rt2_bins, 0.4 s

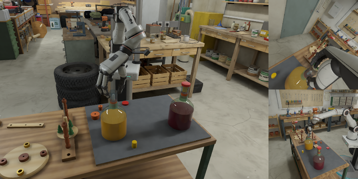R 788 104 268, 1 0 -100, 64 -77 1, 45, tips 21 33 176, 33 99 178, 9 100 178, -14 57 92, -31 56 81. Base. Camera 1564 261 690, -89 -6 -46, -9 100 3

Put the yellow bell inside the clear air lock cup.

0 150 147 155 128 129 150 180 128 129 128 128 129 128 128 127 128 128 128 129 129 128 130 128 128 128
